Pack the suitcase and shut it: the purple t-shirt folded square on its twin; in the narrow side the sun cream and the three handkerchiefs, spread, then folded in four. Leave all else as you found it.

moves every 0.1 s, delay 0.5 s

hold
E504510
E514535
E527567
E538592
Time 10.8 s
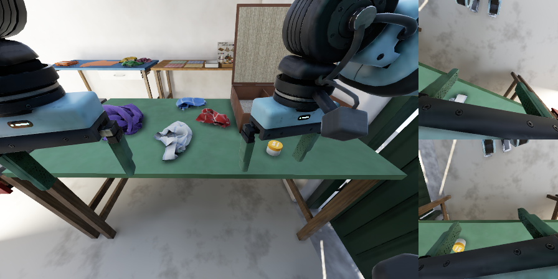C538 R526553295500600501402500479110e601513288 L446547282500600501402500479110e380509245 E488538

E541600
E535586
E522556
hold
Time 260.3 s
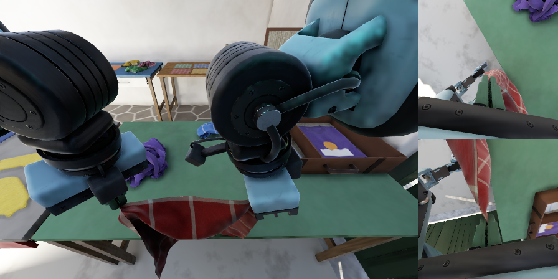C541 R522565276534594501499500600002e577492277 L452565275480598500569514571003e387508275 E500541

R500535502498500500500 L501535501498499502500
R499534502498500501500 L500534502497499503500
R500532502497501501500 L500532503497500502500
R500529505497501501500 L501528505
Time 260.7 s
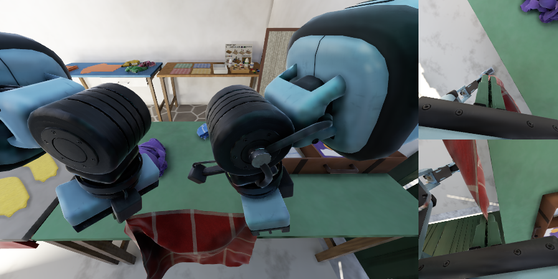C541 R522574274534594497500503600002e575497281 L452575273471596496567523571003e393510280 E500541

R499527508498501502500 L500527508
R499525513498501502500 L500525513500500500500e504515506
R500525518498501503500e502517507 L500525518e504513505
R500524523498500503500 L501524522
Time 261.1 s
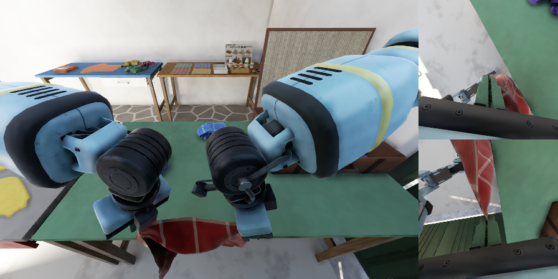C541 R522590275534594493500507600002e572504287 L452590274467594492565529570003e397518287 E500541

R499522526498500503500 L501522525
R500523526498501502500 L500523526
R500521527498501502500 L500521527
R500520527498500502500 L500520527
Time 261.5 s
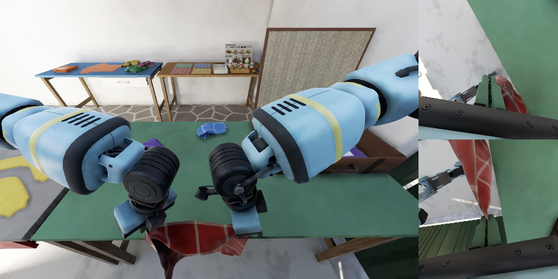C541 R522602278532594489501511599002e571513292 L452602278466594491565530570003e399525290 E500541

R499519526498500503500 L500519526
R499518527498501503500 L501518527500500499500
R500518528498501503500 L501518527500500497500e503509502
R500518529498501503500 L500518529501500497500
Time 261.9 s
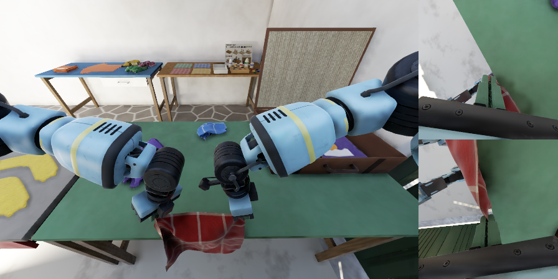C541 R522612289528595485502515599002e573521295 L452612288466593491565531570003e400532292 E500541

R499518530498500503500 L500518530501500497500
R499516529497500503500e494516503 L501517529500500497500
R499514527497501503500 L501514527500500497500
R500511523498501503500 L500511523501500497500
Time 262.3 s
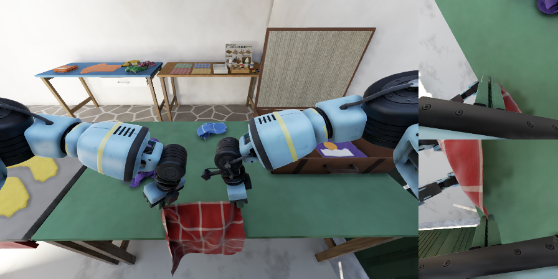C541 R522621301525595482502519598002e573530297 L452621300466594490565531570003e402538294 E500541

R500508517498501503500 L500508517501500497500
R500504509 L500504509
hold
hold
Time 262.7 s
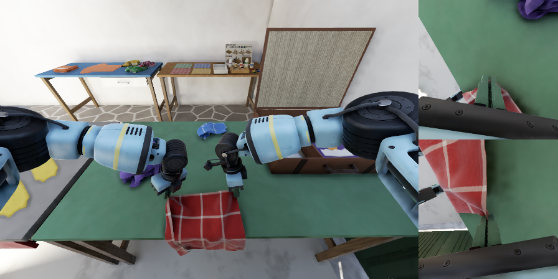C541 R522628314521595477501523597002e571538298 L452628313470595490566528570003e404543295 E500541

hold
hold
hold
hold
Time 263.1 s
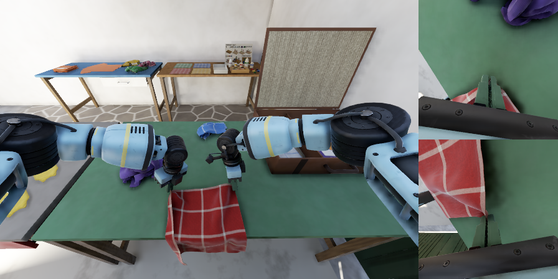C541 R522632321517595474502526597002e570543299 L452632320474596491567525570003e405546295 E500541

hold
hold
hold
hold
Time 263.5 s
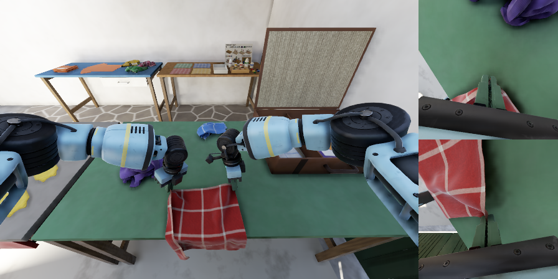C541 R522632321517595474502526597002e570543299 L452632321474596491567525570003e405546295 E500541

hold
hold
hold
hold
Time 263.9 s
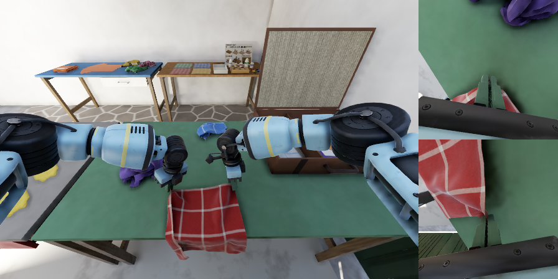C541 R522632321517595474502526597002e570543299 L452632321474596491567525570003e405546295 E500541

hold
hold
hold
hold
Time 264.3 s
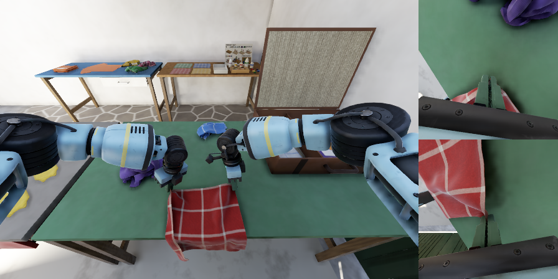C541 R522632321517595474502526597002e570543299 L452632321474596491567525570003e405546295 E500541

hold
hold
R500495495501499499500 L500495495501504494500
R500489489502499498500 L500489490502509488500e473490489
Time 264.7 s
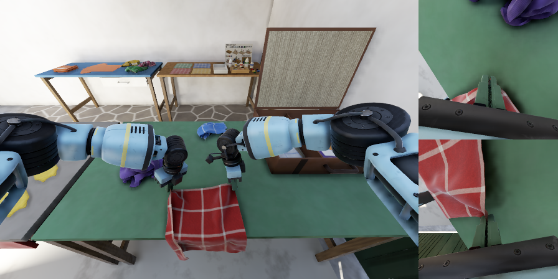C541 R522632321517595474502526597002e570543299 L452632321474596491567525570003e405546295 E500541

R499484485503500498500 L499484485503511486500
R500483483503500499500 L500483483503512487500
R501482481503500499500 L500481482502511487500
R501480480503499498500 L500480481502511487500
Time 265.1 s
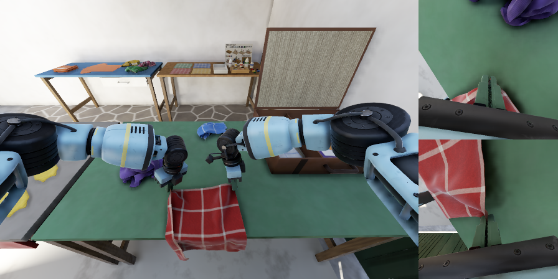C541 R522632321517595475502526597002e570543299 L452632320475596491568524569003e405546295 E500541

R500478479503499498500 L499479479503511487500
R500478479502500498500 L499479478503511487500
R500479479502500498500 L500478479502511487500
R501480479503500498500e501478494 L500479480502511487500
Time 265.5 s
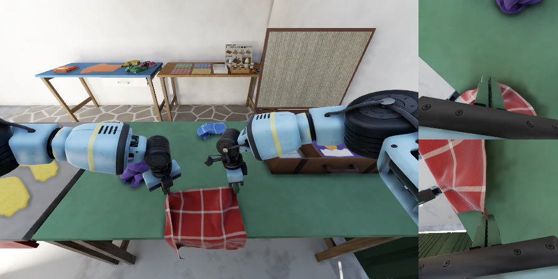C541 R522625314519596479501521598002e572537298 L452625314494600498582506557003e392543289 E500541

R501480480503500498500 L500480481502511487500
R500481482503499498500 L500482481502511487500
R500484484503499498500 L500484484502511487500
R501486486502500499500 L500486486502511487500e481502474
